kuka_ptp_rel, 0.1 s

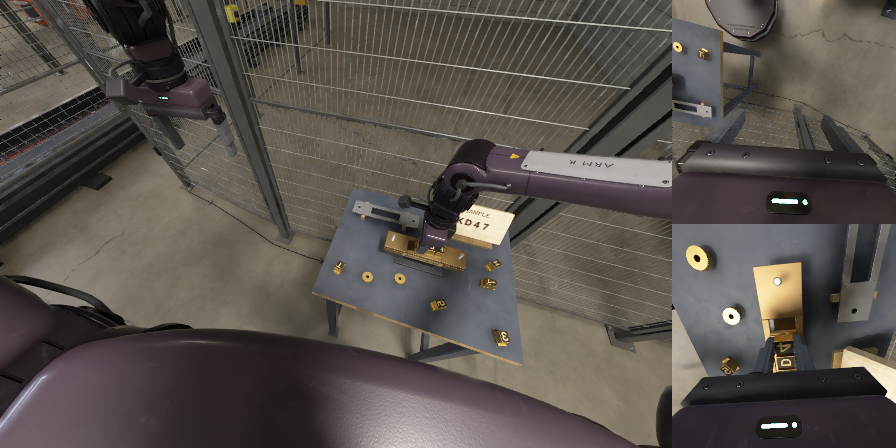R joints 102 35 -119 101 -67 6 -108, 474 -162 77, 0 0 -100, 99 -13 0, 25. L joints -21 137 27 99 -80 42 123, 461 356 336, 0 0 -100, 0 100 0, 110. Torso joints 773. Base. Camera 127 15 623, 56 11 -82, 19 -98 0

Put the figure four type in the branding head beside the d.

R: PTP_REL {A1 -0.09, A2 -0.20, A3 0.02, A4 -0.15, A5 0.01, A6 0.01, A7 0.03}
R: GRIP(40.2)
